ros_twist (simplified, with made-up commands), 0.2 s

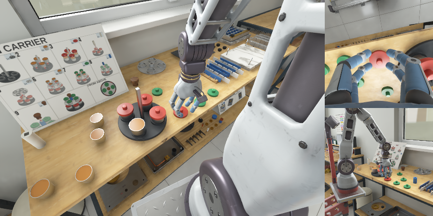R 612 -69 44, 0 0 -100, -7 100 0, 34, tips 19 -24 147, 18 25 147, -18 25 147, -18 -25 147. Base. Camera 304 159 462, 62 -26 -74, -39 -92 0

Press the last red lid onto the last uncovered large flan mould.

twist: {linear: {x: 0.005, y: 0.006, z: -0.054}, angular: {x: 0.00, y: 0.00, z: 0.00}}
gripper: {position: 0.018}
thumb: {thumb_x: 0.000, thumb_y: 0.033, thumb_z: 0.000}
index: {index_x: 0.000, index_y: -0.037, index_z: 0.000}
middle: {middle_x: 0.000, middle_y: -0.037, middle_z: 0.000}
ring: {ring_x: 0.000, ring_y: 0.037, ring_z: 0.000}
cmd_vel: {linear: {x: 0.000, y: 0.000}, angular: {z: 0.00}}
